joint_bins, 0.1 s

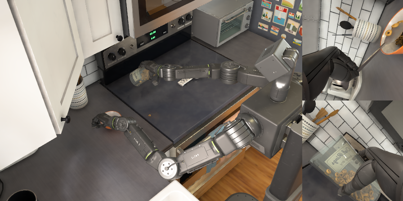R joints 83 -14 -85 35 13 -48 73, 756 113 188, 57 -1 -82, 82 7 57, 76, tips 13 -6 104, 17 84 105, 3 82 107, -11 83 103, -23 89 85. L joints 34 46 -18 78 11 -39 8, 676 499 116, 45 51 -73, -88 11 -47, 0, tips 13 -33 104, 18 -43 106, 4 -43 104, -11 -41 102, -23 -40 92. Torso joints 784. Camera -360 982 1293, 57 -46 -68, -66 -75 -4

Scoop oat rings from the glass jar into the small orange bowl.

128 128 128 128 128 128 128 192 128 128 128 128 128 128 128 128 128 128 128 128 128 128 128 131 127 127 127 129 123 126 0 128 128 128 128 128 128 128 128 128 128 128 128 128 128 128 128
